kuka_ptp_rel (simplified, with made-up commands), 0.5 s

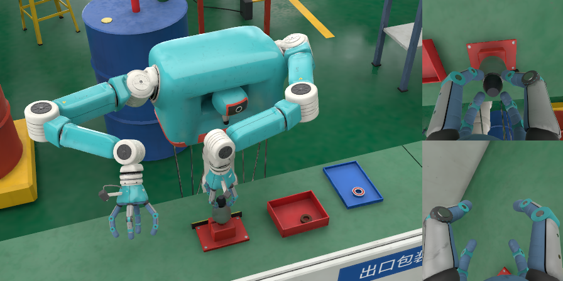R joints 55 89 -52 125 -125 72 77, 492 -405 232, 64 -17 -75, -70 26 -66, 84, tips 0 -49 123, 49 0 123, 0 48 123, -48 0 123. L joints 99 1 -79 65 -84 84 30, 398 -129 163, 0 0 -100, 61 -79 0, 40, tips 0 27 123, 27 0 123, 0 -27 123, -27 0 123. Torso joints 499. Base. Camera 1435 -474 1304, -73 23 -64, 32 95 -4

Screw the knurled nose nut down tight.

L: PTP_REL {A1 0.04, A2 0.03, A3 0.01, A4 -0.09, A5 0.09, A6 0.00, A7 2.40}
L: GRIP(31.5)
L: SET_thumb({thumb_x 0.0, thumb_y -5.0, thumb_z -0.1})
L: SET_index({index_x -5.9, index_y 0.0, index_z -0.1})
L: SET_middle({middle_x 0.0, middle_y 4.9, middle_z -0.1})
L: SET_ring({ring_x 5.9, ring_y 0.0, ring_z -0.1})
